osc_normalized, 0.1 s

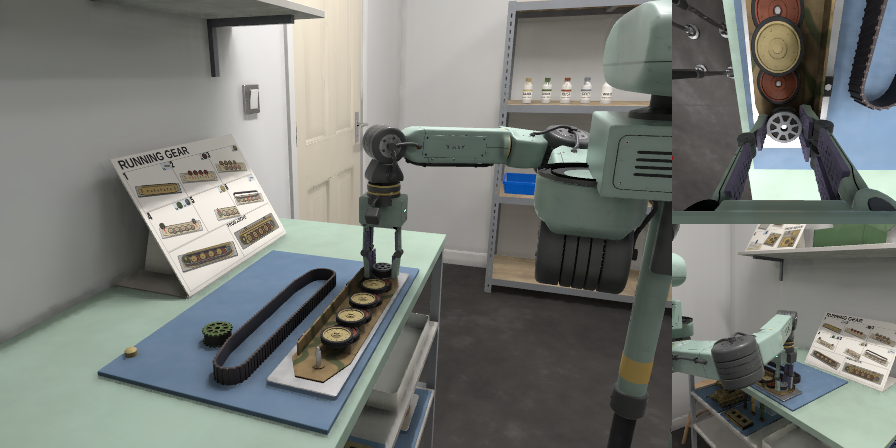R 555 -177 45, 0 0 -100, 100 1 0, 38. Base. Camera 303 706 417, 35 -89 -29, -93 -37 -1

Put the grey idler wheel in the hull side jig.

[0.000, 0.000, -0.006, 0.000, 0.000, 0.000, 0.53, 0.000, 0.000, 0.000]
